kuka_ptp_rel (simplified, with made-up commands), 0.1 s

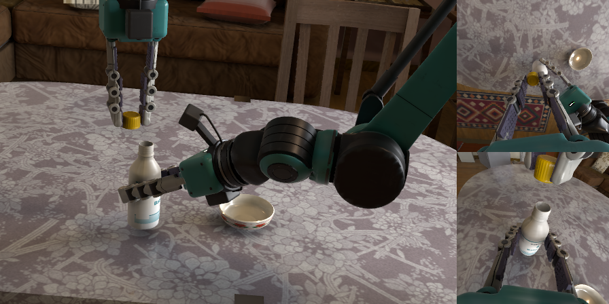R joints -29 66 154 -29 36 36, 748 131 77, 85 14 -51, 15 -99 -2, 45. L joints -3 65 100 0 90 154, 772 139 190, -1 0 -100, -49 -87 1, 26. Torso joints 158. Camera 136 710 538, 56 -71 -43, -75 -65 9

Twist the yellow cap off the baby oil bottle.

R: PTP_REL {A1 1.23, A2 -2.37, A3 1.33, A4 5.72, A5 1.06, A6 -2.75}
R: GRIP(39.3)
L: PTP_REL {A1 0.00, A2 1.24, A3 -1.34, A4 0.00, A5 -0.01, A6 0.00}
L: GRIP(15.9)
